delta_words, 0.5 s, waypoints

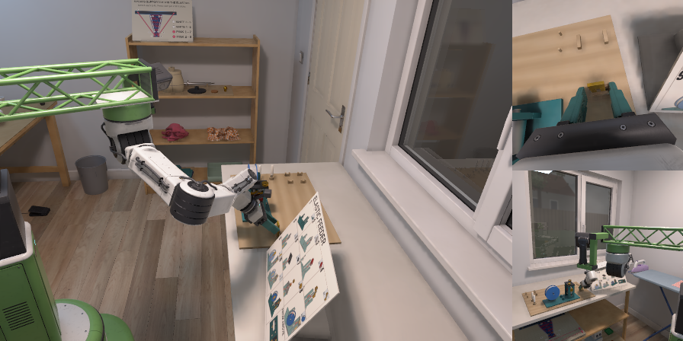R 93 808 1078, 70 71 9, 13 0 -99, 42. Base. Camera 1659, 2 47 88, 100 -3 0

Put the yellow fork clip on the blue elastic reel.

R right 0 close 23 B500500500
